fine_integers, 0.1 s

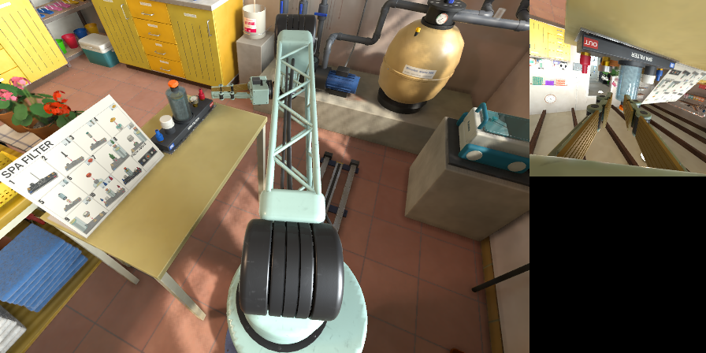R 636 -732 944, 87 50 2, -50 87 -1, 28. Base. Camera 10 141 1623, 25 -57 -78, -92 -40 0
63634,-73213,94361,-4097,15114,4090,2755,0,0,0

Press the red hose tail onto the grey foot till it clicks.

done
